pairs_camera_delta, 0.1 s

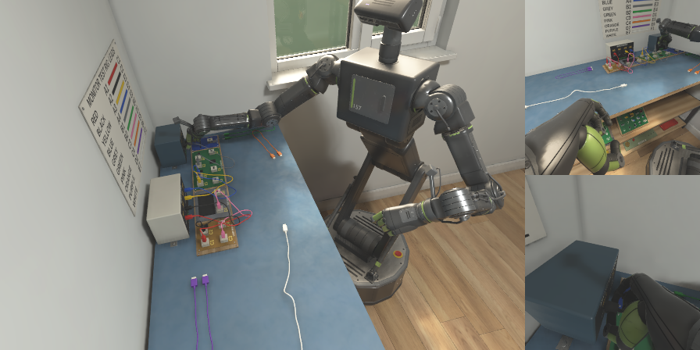R -357 -134 1496, -41 74 54, -14 -63 76, 7, tips 16 32 107, 18 62 109, 7 45 62, -10 43 56, -22 42 51. L 376 137 970, 1 34 94, 99 -15 5, 15, tips 17 -26 107, 17 -68 108, 7 -44 74, -10 -40 66, -21 -39 60. Base. Camera 898, -9 -76 -65

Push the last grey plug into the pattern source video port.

R: position x=+2 y=-1 z=+1 rotation rx=-0.2 ry=-1.8 rz=-1.7 grip=-7 thumb thumb_x=+5 thumb_y=+22 thumb_z=-13 index index_x=+5 index_y=-24 index_z=-18 middle middle_x=+0 middle_y=+0 middle_z=+0 ring ring_x=+0 ring_y=+0 ring_z=+0 little little_x=+0 little_y=+0 little_z=+0 | L: position x=+0 y=+0 z=+0 grip=+1 thumb thumb_x=+0 thumb_y=+0 thumb_z=+0 index index_x=+0 index_y=+0 index_z=+0 middle middle_x=+0 middle_y=+0 middle_z=-1 ring ring_x=+0 ring_y=+0 ring_z=+0 little little_x=+0 little_y=+0 little_z=+0 | base forward=+0 left=+0 turn_left=+0.0
